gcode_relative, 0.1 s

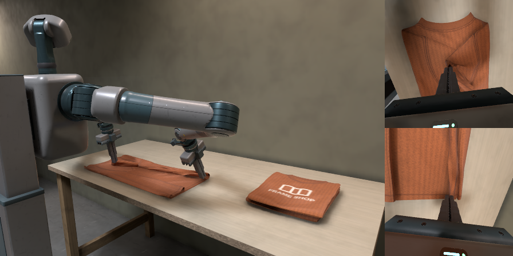R 560 -319 33, 44 0 -90, 90 0 44, 2. L 440 196 46, 16 0 -99, 99 1 16, 2. Base. Camera -419 -1070 503, 76 62 -19, 63 -78 -3

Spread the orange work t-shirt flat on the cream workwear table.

T1 G91 G1 X-0.8 Y0.1 Z0.1 A0.0 B-0.3 C0.0 S0.0
T2 G91 G1 X-0.1 Y0.1 Z-0.8 A0.0 B0.0 C0.0 S1.1
